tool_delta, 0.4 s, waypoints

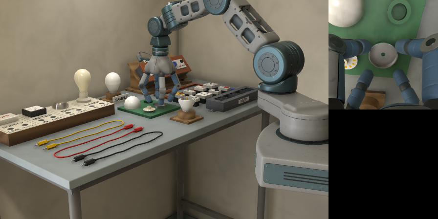R -22 473 1699, -3 100 2, 99 2 14, 57, tips 0 -38 158, 38 0 157, 0 38 158, -38 0 157. Camera 1368, 0 29 96, 100 1 0

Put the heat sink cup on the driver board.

R500501518498497500501t500500500i499500501m500500500r500500500
